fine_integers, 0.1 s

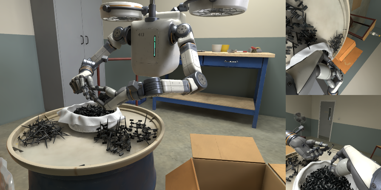R 470 -65 775, 27 57 -78, 91 11 40, 3, tips 16 35 124, 16 60 126, 7 45 63, -11 43 56, -22 42 51. L 503 -10 812, 4 -94 33, -33 30 90, 0, tips 15 -39 125, 17 -55 126, 6 -44 67, -10 -42 59, -22 -41 54. Camera 999 458 972, -85 -45 -26, -47 88 1
47039,-6466,77456,-17510,-22227,-9787,271,1620,3471,12429,1573,5998,12558,658,4486,6252,-1052,4321,5597,-2212,4171,5131,50322,-992,81233,12306,-1729,3222,0,1520,-3923,12463,1675,-5466,12556,640,-4355,6673,-978,-4167,5924,-2158,-4097,5397

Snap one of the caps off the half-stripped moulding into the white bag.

46888,-6615,74517,-17857,-22433,-9225,48,1721,4386,12145,1698,5027,12257,652,4436,6318,-1072,4347,5560,-2160,4181,5195,50318,-988,81236,12303,-1728,3222,0,1581,-4447,12318,1754,-4895,12365,634,-4346,6736,-987,-4183,5938,-2114,-4045,5449
